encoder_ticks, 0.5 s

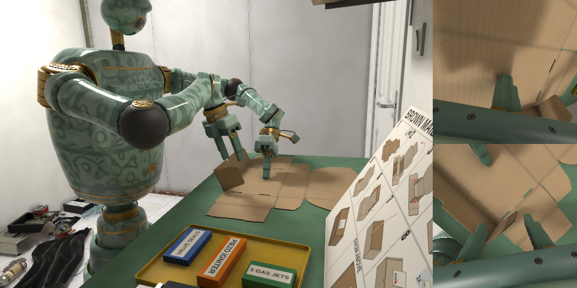R joints 83 24 -78 117 102 -114 70, 441 -31 114, 26 14 -96, 81 -57 14, 60. L joints 87 36 -98 88 121 -61 57, 517 90 16, -2 -51 -86, -4 -86 51, 0. Torso joints 297. Base. Camera 676 -833 349, -32 92 -23, 95 32 -6
2990,2322,1163,3383,3206,750,2847,60,3036,2460,930,3052,3422,1355,2691,0,297,0,0,2048

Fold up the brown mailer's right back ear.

3014,2327,1181,3227,3252,754,2939,74,3029,2454,925,3044,3420,1354,2689,0,297,0,0,2048
